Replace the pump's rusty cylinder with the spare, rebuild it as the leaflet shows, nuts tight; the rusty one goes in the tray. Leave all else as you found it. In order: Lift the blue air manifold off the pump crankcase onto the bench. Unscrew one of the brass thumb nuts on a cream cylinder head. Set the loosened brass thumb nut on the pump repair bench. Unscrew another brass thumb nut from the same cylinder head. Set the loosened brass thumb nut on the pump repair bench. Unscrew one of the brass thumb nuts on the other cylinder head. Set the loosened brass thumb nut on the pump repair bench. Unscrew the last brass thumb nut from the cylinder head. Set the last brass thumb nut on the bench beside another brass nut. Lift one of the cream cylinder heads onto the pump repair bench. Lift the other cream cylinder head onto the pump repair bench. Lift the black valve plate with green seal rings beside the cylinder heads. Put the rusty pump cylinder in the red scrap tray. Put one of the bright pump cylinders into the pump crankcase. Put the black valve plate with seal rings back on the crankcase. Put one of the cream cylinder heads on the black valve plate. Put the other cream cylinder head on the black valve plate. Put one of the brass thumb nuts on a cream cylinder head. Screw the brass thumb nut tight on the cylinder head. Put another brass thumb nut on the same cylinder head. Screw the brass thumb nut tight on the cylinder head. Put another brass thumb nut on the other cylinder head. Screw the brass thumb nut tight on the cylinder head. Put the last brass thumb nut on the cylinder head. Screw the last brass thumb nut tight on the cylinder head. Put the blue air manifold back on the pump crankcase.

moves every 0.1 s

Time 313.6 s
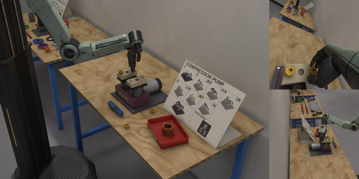C533 R494732667501600500491500600032t520531649i531582649m508582649r487548579e416688635

R500499500500478502500t500510500i500490500m500490500
R500499500500490501500t500502500i499500500m500499500
Rt500506498i499500499m499498498r500500498
Rt500513496i499498499m499495497r500500496
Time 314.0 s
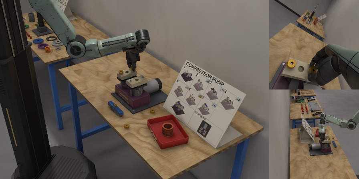C533 R494732667501600500470500596023t520536649i530578649m508577650r487548579e422685636

Rt501517494i499494498m499493496
Rt501513496i499496499m500494498r500500496
R500500501500501501500t500510497m500493498r500500497
R500499501500512500500t500512497i500496499m500492498r500500497
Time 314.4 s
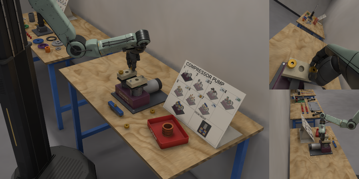C533 R494732667500600500471500596020t520538648i530576649m508577649r487548574e422685636

R500499501500525500500t500514496i500495499r500501497
R500500500500536500500t501517495i499494499m500491497r500501497
R500500500500543500500r500501497
R500500500500543499500t500517495i499494498r500501497
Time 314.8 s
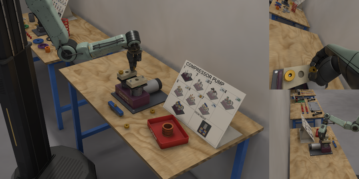C533 R493732667499600500522500598019t520538648i530576649m508577650r487549570e408691635

R500500500499541499500i499493498
R500500500499539499500
R501500499500535499500t500516495r500502499
R501500499500533499500
